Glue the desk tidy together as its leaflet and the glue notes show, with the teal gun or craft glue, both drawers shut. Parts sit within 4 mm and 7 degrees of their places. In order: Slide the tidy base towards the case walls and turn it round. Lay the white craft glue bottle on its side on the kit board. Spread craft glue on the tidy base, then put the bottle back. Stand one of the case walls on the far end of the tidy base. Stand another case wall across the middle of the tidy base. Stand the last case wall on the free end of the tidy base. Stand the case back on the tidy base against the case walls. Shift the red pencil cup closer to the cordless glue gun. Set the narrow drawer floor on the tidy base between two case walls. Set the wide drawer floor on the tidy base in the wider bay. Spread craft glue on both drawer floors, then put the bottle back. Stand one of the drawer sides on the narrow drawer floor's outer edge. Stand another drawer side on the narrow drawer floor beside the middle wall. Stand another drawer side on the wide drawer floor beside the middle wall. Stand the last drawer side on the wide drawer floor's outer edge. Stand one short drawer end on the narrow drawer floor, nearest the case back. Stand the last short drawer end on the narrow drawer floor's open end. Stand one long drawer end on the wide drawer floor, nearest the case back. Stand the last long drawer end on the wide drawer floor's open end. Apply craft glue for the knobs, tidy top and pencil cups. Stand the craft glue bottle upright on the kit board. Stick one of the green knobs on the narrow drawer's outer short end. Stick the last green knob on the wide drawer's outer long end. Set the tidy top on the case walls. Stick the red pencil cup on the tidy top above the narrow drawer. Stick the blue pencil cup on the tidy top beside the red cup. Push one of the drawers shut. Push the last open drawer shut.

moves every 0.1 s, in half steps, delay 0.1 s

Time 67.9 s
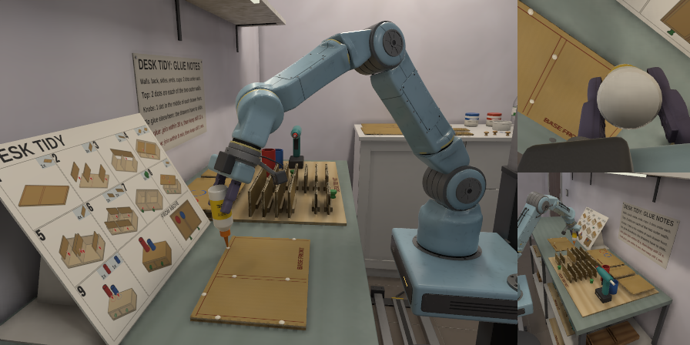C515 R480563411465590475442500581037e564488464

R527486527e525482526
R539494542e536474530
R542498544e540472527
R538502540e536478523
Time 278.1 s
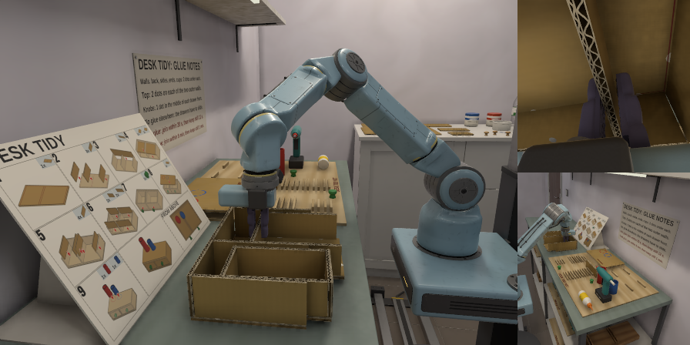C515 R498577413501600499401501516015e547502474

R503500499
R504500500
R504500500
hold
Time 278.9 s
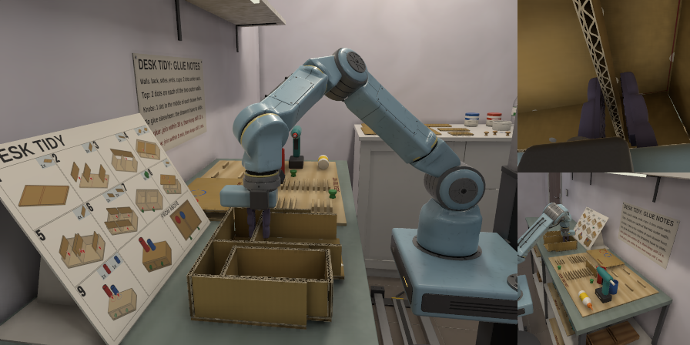C515 R498577413501600499401501516015e548502474

R503450504e513486505
R503456513
R501468537
R506478559
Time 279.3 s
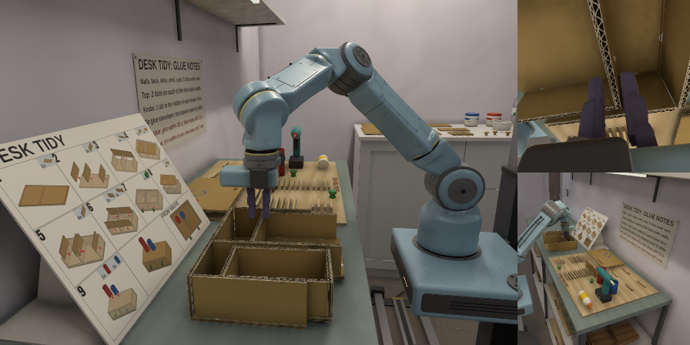C515 R499567415500600499401501516015e551499475

R509486583
R512490599
R511494605e540476566
R511496605e541480564
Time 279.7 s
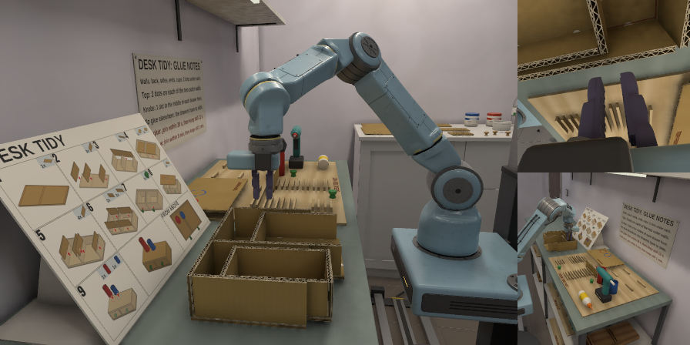C515 R501564434500600499401500516015e559493486

R512498607e544482559
R512498603e543484551
R511500605
R510500607
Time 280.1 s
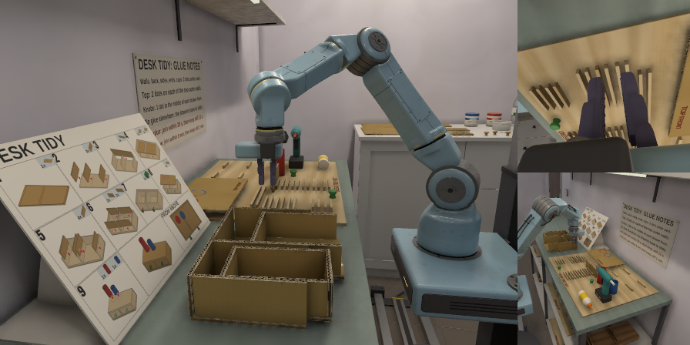C515 R504563457500600498401500516015e568488499

R511502605
R512504607
R511502605e534498542
R511502605e532500543
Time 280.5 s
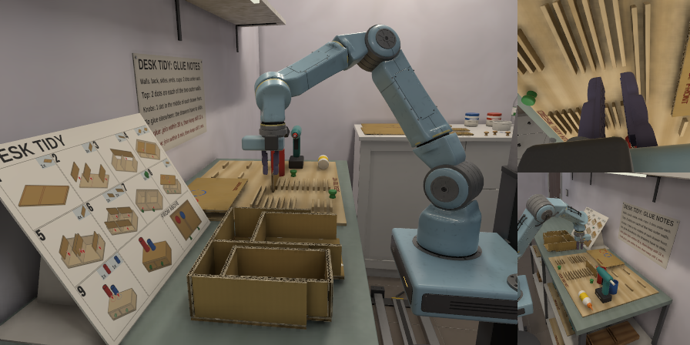C515 R506563480500600498401500516015e578486508

R512504607e531502541
R511504605e528504537
R511504605e526508536
R511504605503500499500e524510537
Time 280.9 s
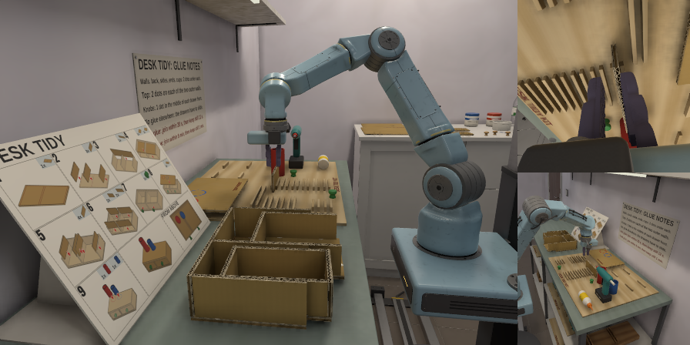C515 R509564504500600498401500516015e585486517

R511504598
R509504588
R508504567
R504502545
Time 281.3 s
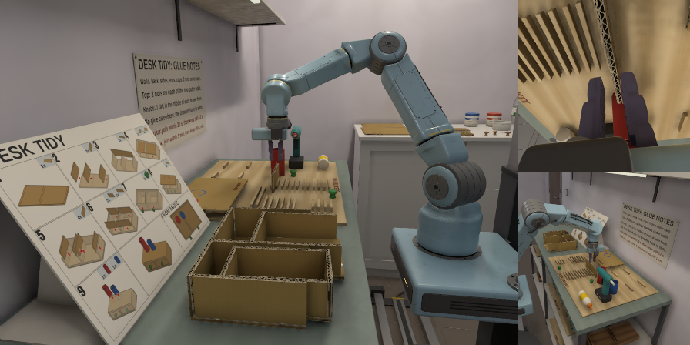C515 R512565524500600499401500516015e590489525

R502502521
hold
hold
hold
R500516500
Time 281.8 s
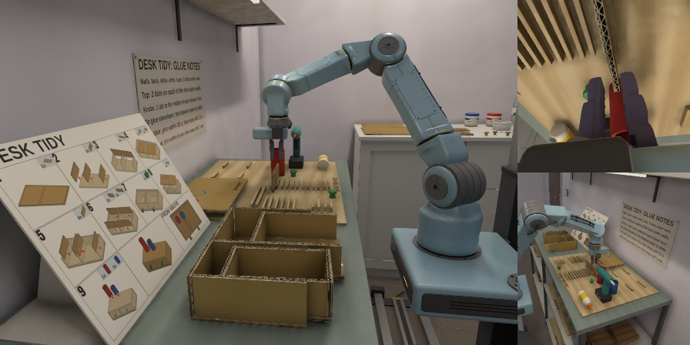C515 R512565528500600499401500516015e591489527

R500534500
R500546500
R498546499
R496538500
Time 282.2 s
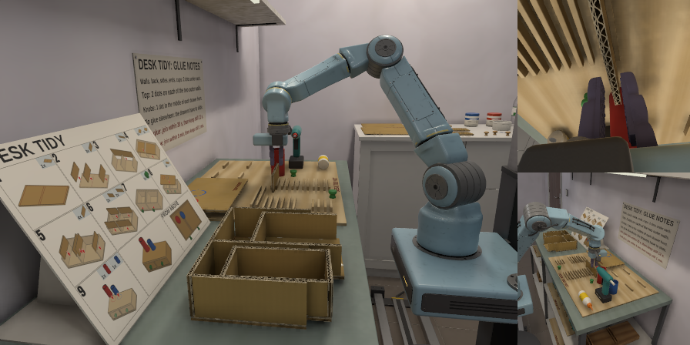C515 R512572528500600499401500516015e589491529

R493528501
R496514500
hold
hold
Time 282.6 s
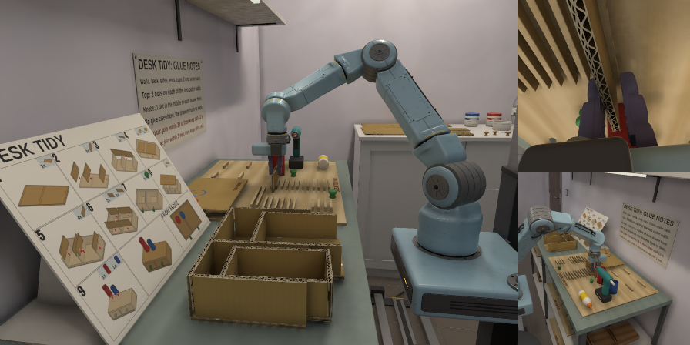C515 R511578528500600499401500516015e586494531

R500500500499500502485
hold
hold
hold
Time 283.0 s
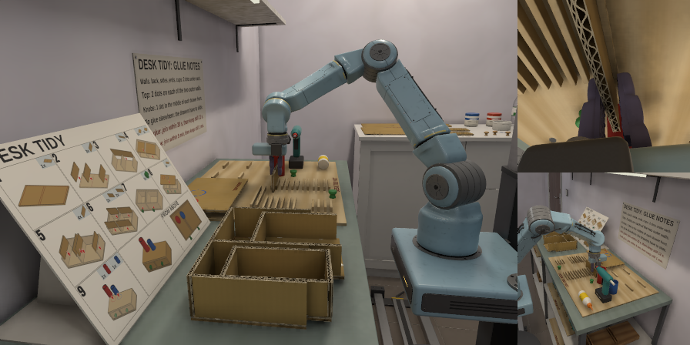C515 R511578528499600499401499516007e587494531

hold
hold
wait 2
R500480500
R501460498e511490492
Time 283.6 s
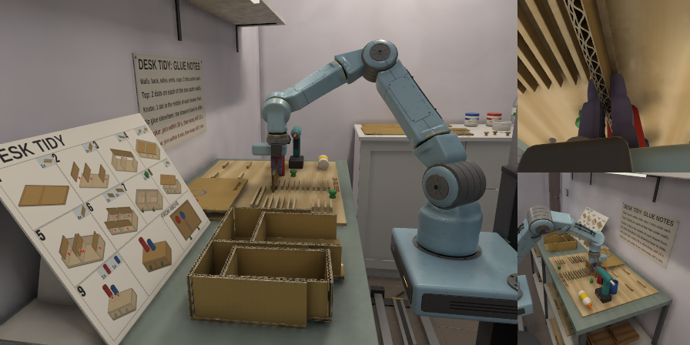C515 R511578528499600499401500516006e587493530

R504456488
R506464476
R511468447
R517474423
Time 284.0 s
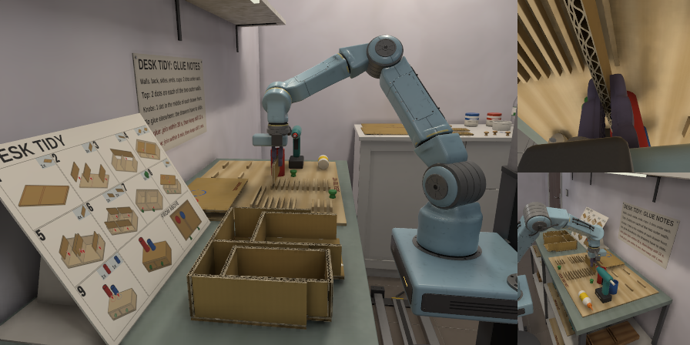C515 R512569526499600499401499516006e589490528

R522476405
R523480402
R525482398e509476455
R524484397
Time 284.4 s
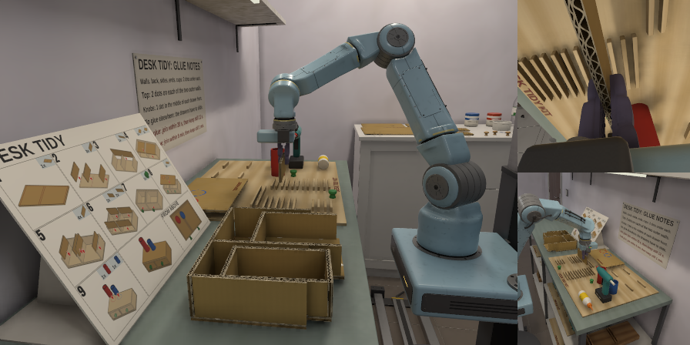C515 R516564507499600499401499516006e592483517

R523486399
R524486397
R524488397
R524488397
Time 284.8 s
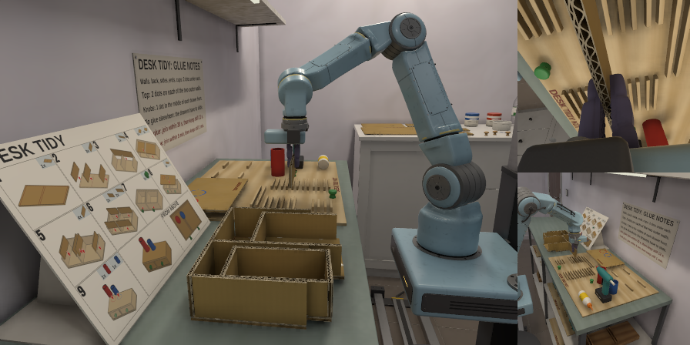C515 R521561484499600499401499516006e594479506

R524490396
R524492397e491494466
R524492397
R524492397
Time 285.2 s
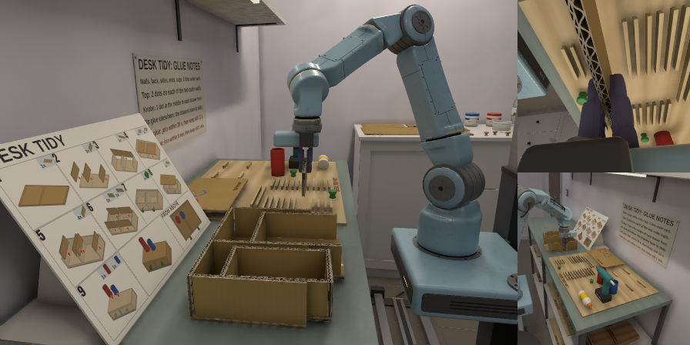C515 R526558461499600499401500516006e593476497

R524494397
R524496397
R523498399
R524500397
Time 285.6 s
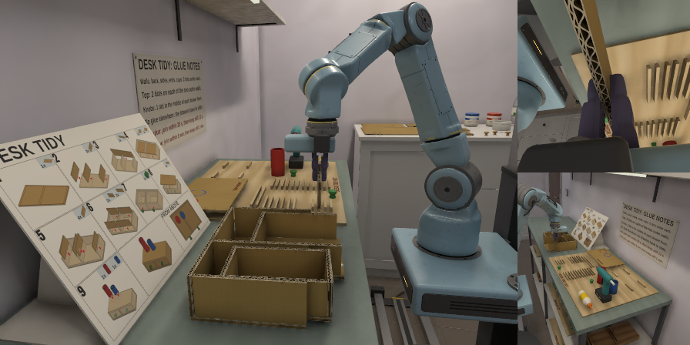C515 R532557436500600499401500516006e587476487

R523504404498500499500
R519508415
R514514438
R509516460
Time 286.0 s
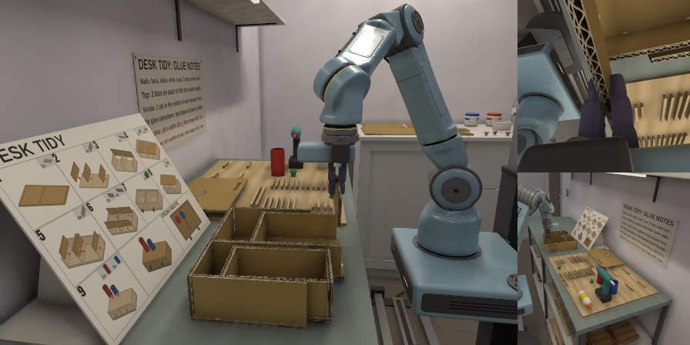C515 R536558417500600499401501516006e581479480

R505510482
hold
R500500500
hold
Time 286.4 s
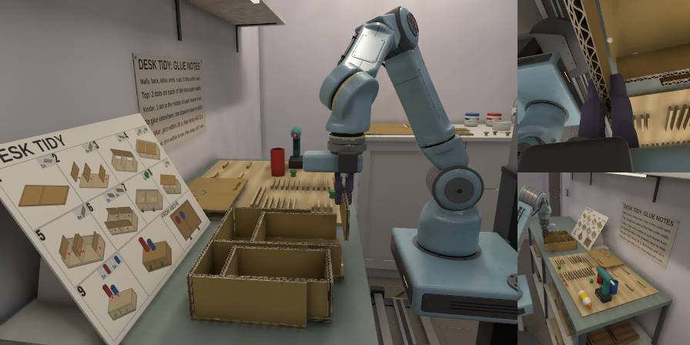C515 R537560412501600499401501516006e577480477

R500502500
R499514502
R498528504500498500500
R499540502e476514503
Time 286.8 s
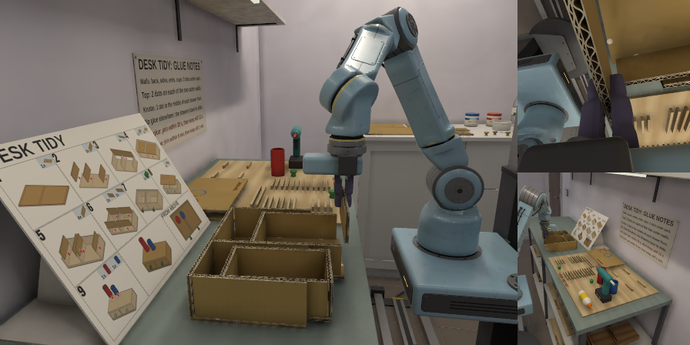C515 R537562412501600499401501516006e577480477

R500544500
R498542499
R499538502
R496530503
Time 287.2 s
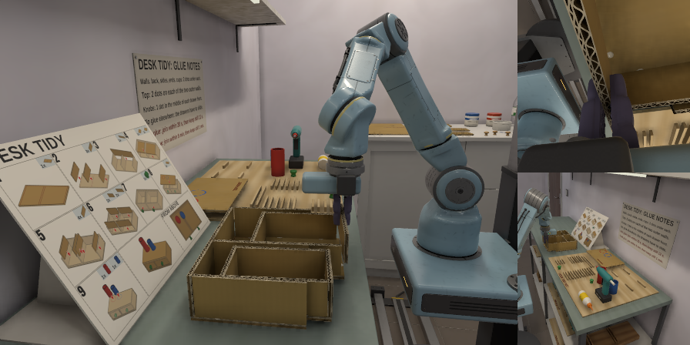C515 R537572412501600499401501515006e572483477

R496522500
R496514500
R497510501
hold
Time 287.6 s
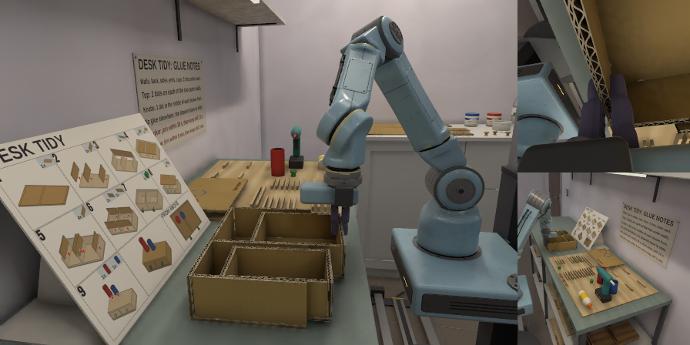C515 R536576412501600499401501515006e569485477

hold
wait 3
R501500498500500500510
R501500498500500500509
hold
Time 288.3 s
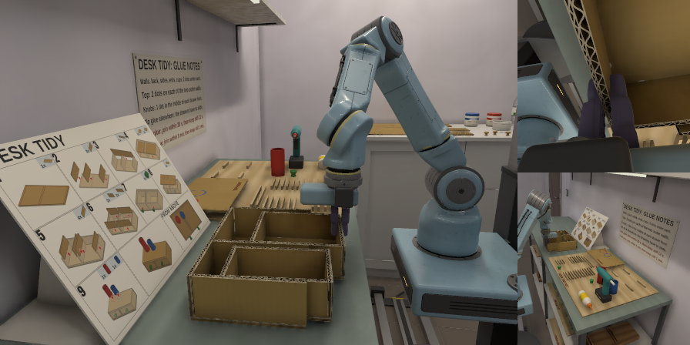C515 R536576412500600499401501515009e568485476

hold
hold
R504500500
hold
hold
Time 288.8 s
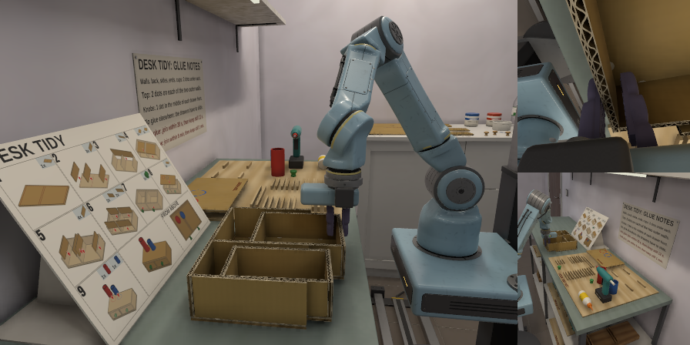C515 R536576412501600499401501515015e569485476

hold
R500482500
R502462501
R503452504
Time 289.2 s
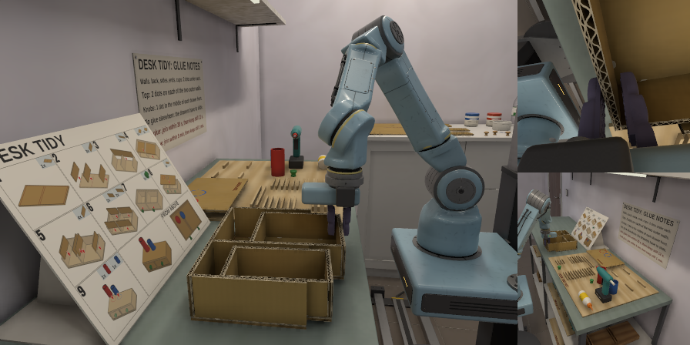C515 R537575412501600499401501515015e569484477

R501454512503500499500
R503464533505500498500
R508476558510500498500
R514484582515500497500e548478525
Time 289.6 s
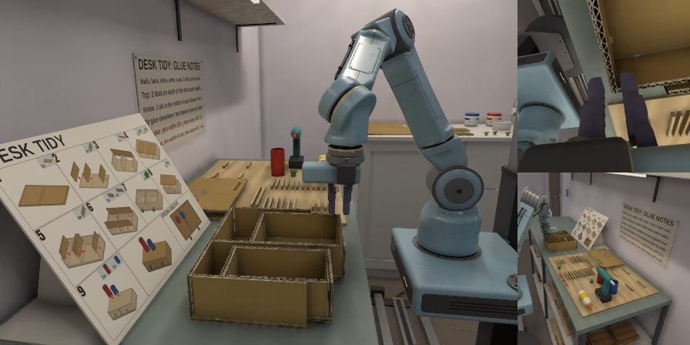C515 R537565416501600501401501515015e577481479

R515490598518500496500e553478523
R514494604520500497500e562478516
R516498605519500498539e564478506
R516500605520500497500
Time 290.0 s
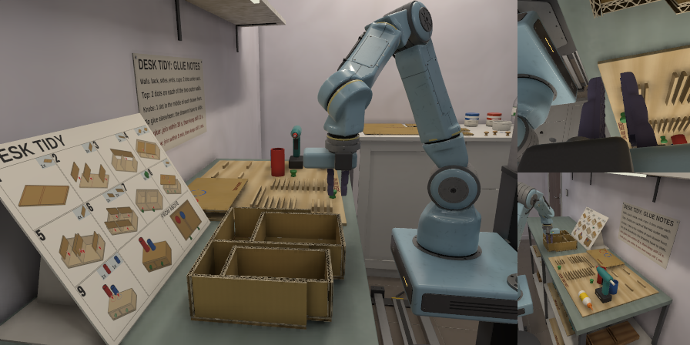C515 R540563436503599513401501515015e589476483

R517500608520500497500
R516502605520500497500
R516502605519500498500
R514502608521500498500
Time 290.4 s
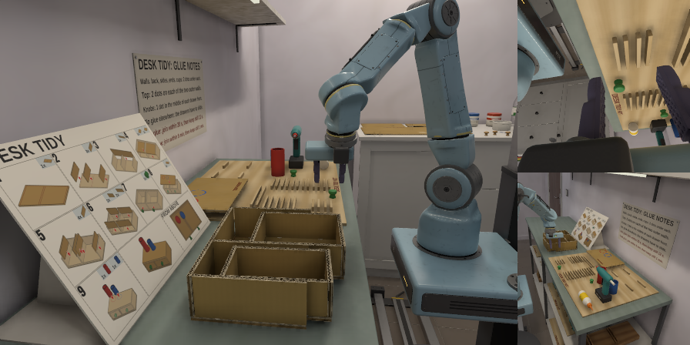C515 R544563459505596526401501516052e602472481

R516502605521500498500
R515504607520500497500
R516504605519500498500
R515504607519498498500
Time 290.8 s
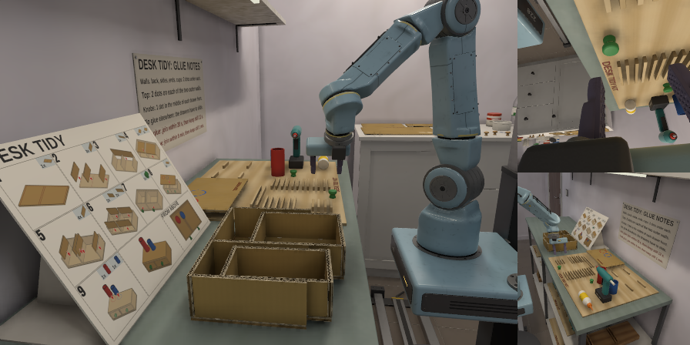C515 R548564485507591541401500516054e611470476

R514504604520498497500
R515506602520500497500
R514506604519500498500
R514504604521500499500
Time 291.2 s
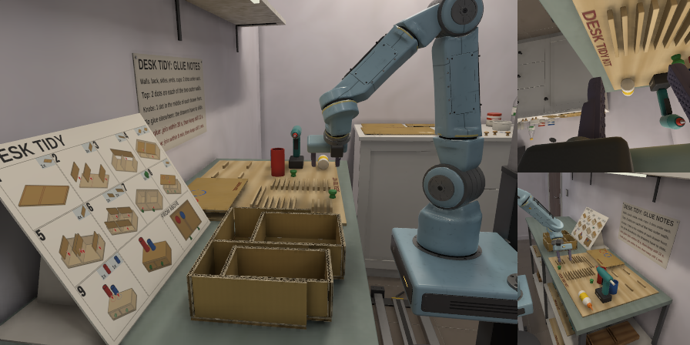C515 R551565505509585552401501515054e611470477

R514506604521500499500
R514506604519498498500
R514506604520498497500e487508552
R514508604520500497500
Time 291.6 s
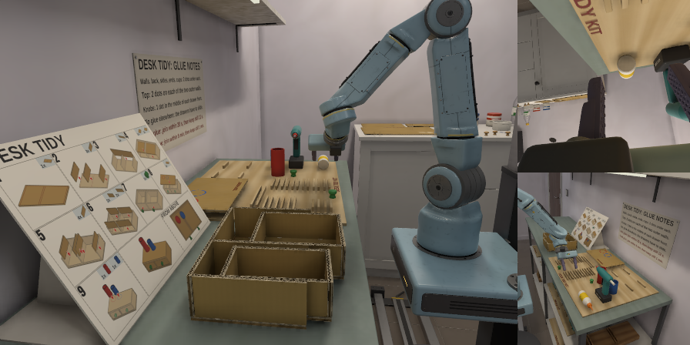C515 R555566528510576564401500515054e609471484

R513508606519500498500
R513506606521498499500
R513506601521498499500
R511508593519500498500
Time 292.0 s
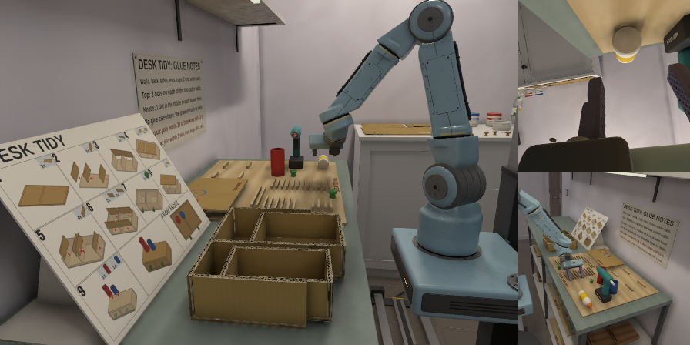C515 R559568551511566574401500515054e606473496

R510508586516500499500
R506506566512498499500
R504502545509498500500e497512532
R500500522
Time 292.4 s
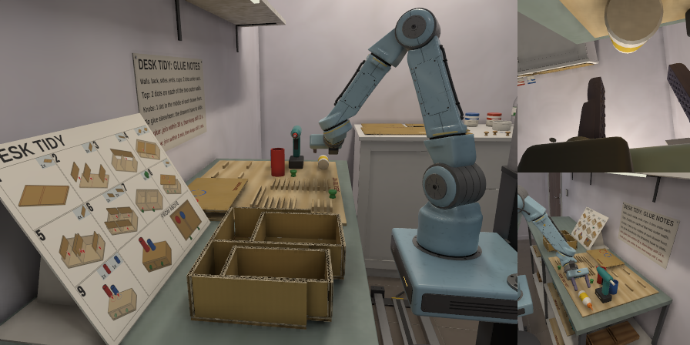C515 R562569569512558581401500515054e604476507

R499502506503500499500
hold
hold
R497518501
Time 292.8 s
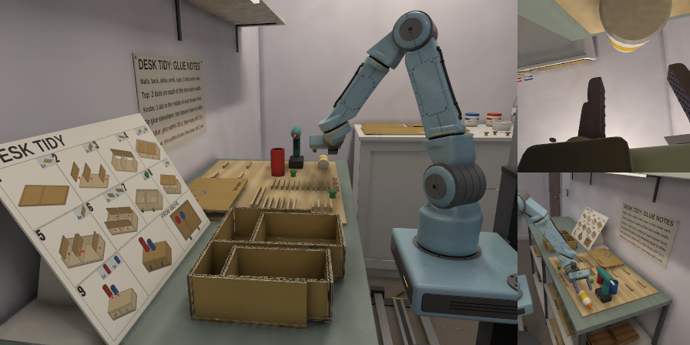C515 R562569572513555582401500515054e603477509

R496538500
R496550500
R496548498
R493540501
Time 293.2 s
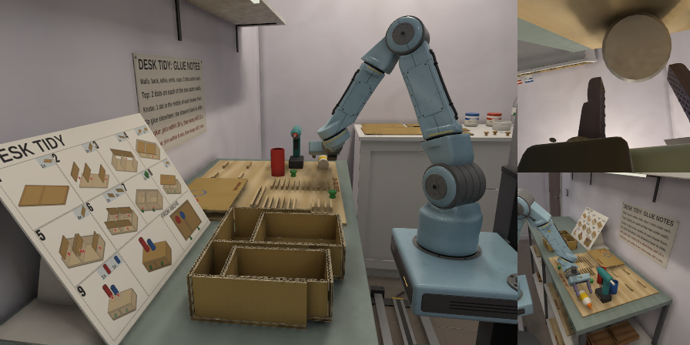C515 R561576572512555582401500515054e600480515

R490526502
R491512500
hold
hold
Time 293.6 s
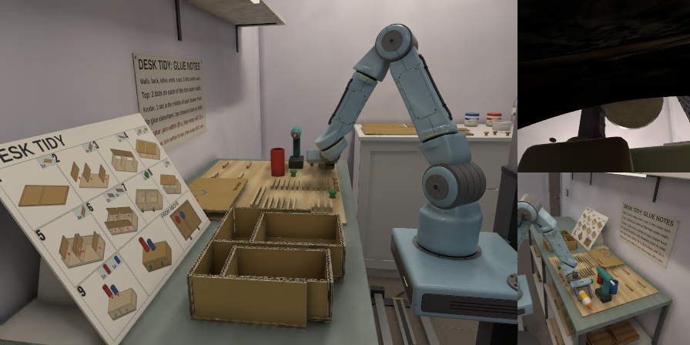C515 R560582572513555582401500515054e596484520

R500500500500502500481
hold
hold
hold
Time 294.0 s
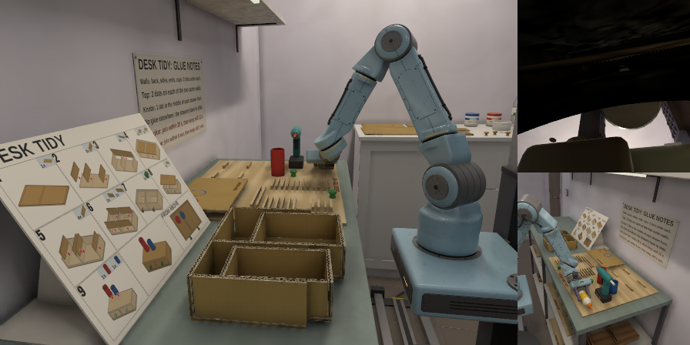C515 R559582572513555582401500516037e595484520

R500500500500498500495
hold
hold
R496486494497500501500
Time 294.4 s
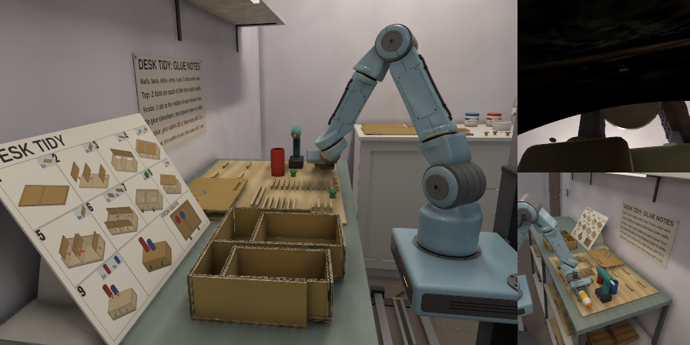C515 R560582572513555582401500515037e595484520

R492474480493500501500
R483468455487500503500e522476462
R475470435480502503500
R469472416473502504500
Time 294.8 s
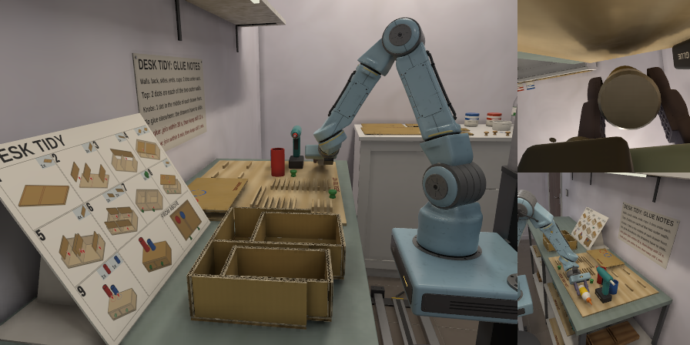C515 R557577565512561578401500515037e598481515

R465474406473500504500
R465476401473500504500
R467476398471500503500e517484457
R469478399471500503500
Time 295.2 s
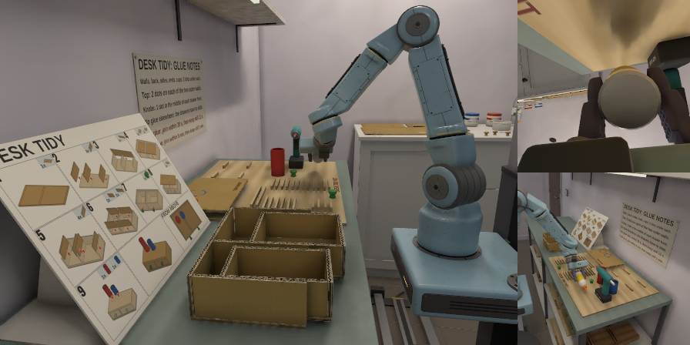C515 R549571545510576564401500516037e602476503

R473480399473500504500
R473480394475500505500
R477478396476500503500
R479478397476500503500
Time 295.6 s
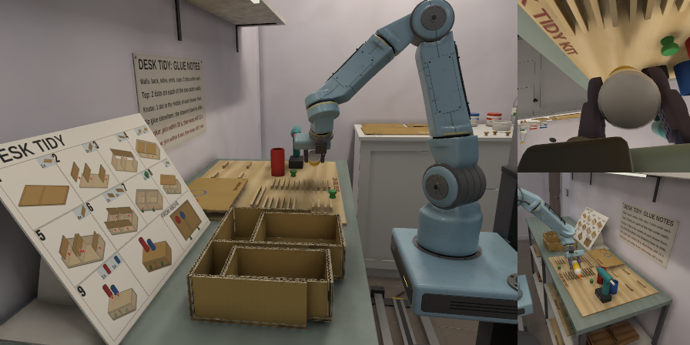C515 R543566522507587549401499515037e605473494

R481480396479502502500
R484480395480502503500
R487480394480500503500e506498480
R490480393480500503500
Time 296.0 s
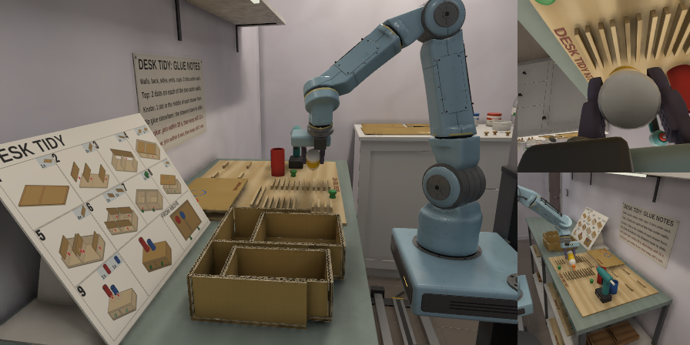C515 R539562499505594534401499516037e607471486

R490480396481502502500
R492480393484500501500
R496480394484500501500
R499482396486500502500
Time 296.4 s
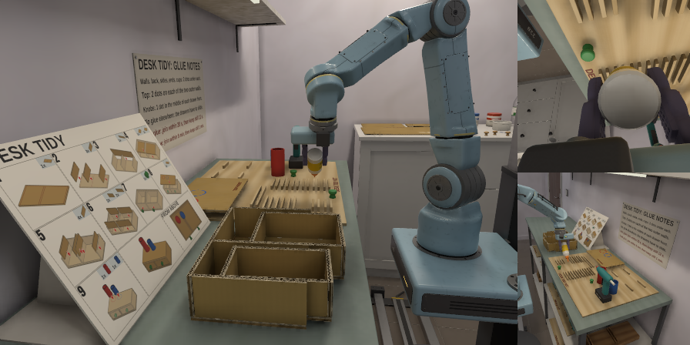C515 R537557476503597522401500515037e607471483

R500482394486500502500
R502480395487500503500
R504480396488502501500
R508482396488502501500
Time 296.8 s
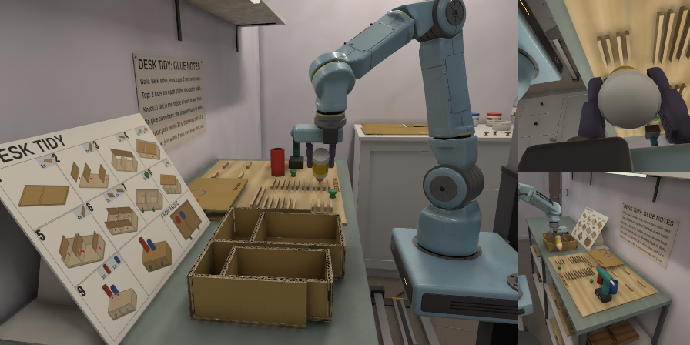C515 R538553453502599513401500516037e605471481

R509482395490500502500
R512480394492500503500
R512482398493500501500
R513484405493500501500
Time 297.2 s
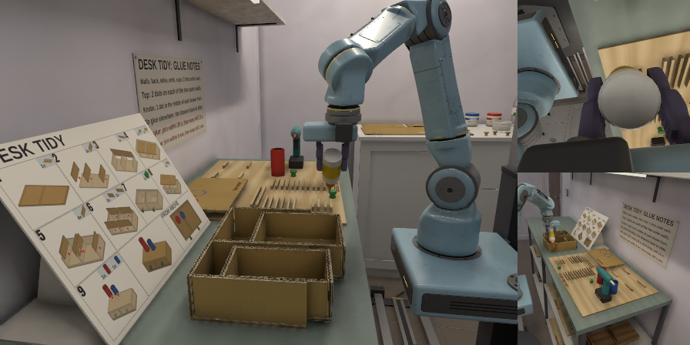C515 R540549430501600506401500516037e597473481

R515486413
R513490435497500501500
R509492457
R504496479498500499500
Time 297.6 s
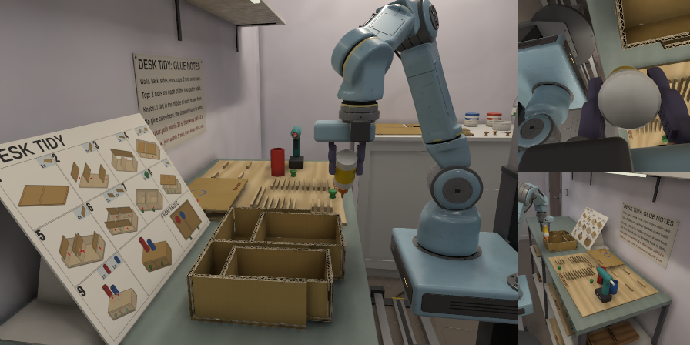C515 R542546413501600503401500516037e588475477

R501500494
hold
R500498500
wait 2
R503500495502494501500
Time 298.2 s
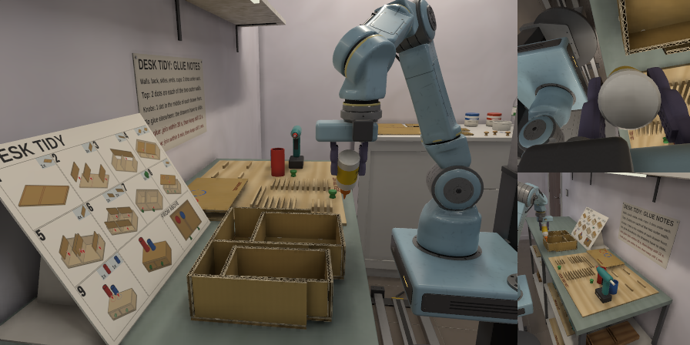C515 R542546411501600503401501516037e586476476

R507500490502484501500e489504499
R511500483504476502500e487504498
R515500480505470503500e488504492
R516500477505466503500
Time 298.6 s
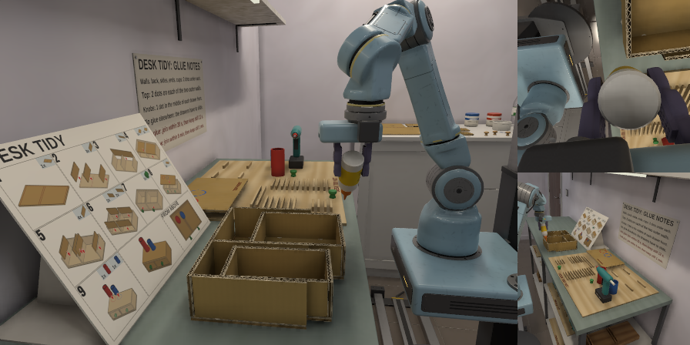C515 R544546409500600504400500505037e585477475

R515500479505464503500
R515502479505464503500
R517502480505464503500
R516504481505462503500
